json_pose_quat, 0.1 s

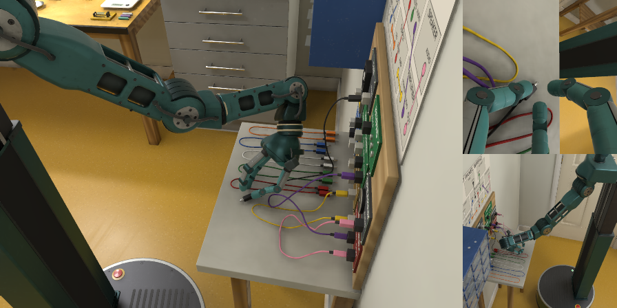R 430 79 36, -65 -38 -66, -73 58 37, 22, tips 0 -19 153, 17 10 153, -16 9 152. Camera 447 -539 746, -6 72 -69, 100 3 -6
{"arm": {"position": [0.430, 0.079, 0.036], "rotation": [0.413, 0.459, -0.787, 0.004], "gripper": 0.022, "thumb": [0.000, -0.019, 0.153], "index": [0.017, 0.010, 0.153], "middle": [-0.016, 0.009, 0.152]}}

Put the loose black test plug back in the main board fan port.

{"arm": {"position": [0.429, 0.078, 0.025], "rotation": [0.414, 0.458, -0.787, 0.004], "middle": [-0.017, 0.010, 0.153]}}
